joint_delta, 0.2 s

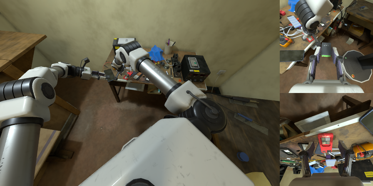R joints 97 0 56 -31 -36 89, 714 -316 46, 15 -31 -94, 90 44 0, 72. L joints 102 -18 44 63 -74 67, 649 -111 230, -25 -78 -57, -96 25 8, 33. Torso joints 690. Camera 113 -43 739, 43 -32 -84, -60 -80 0

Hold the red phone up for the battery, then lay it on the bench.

R487497494486502516497 L500500500500500500468
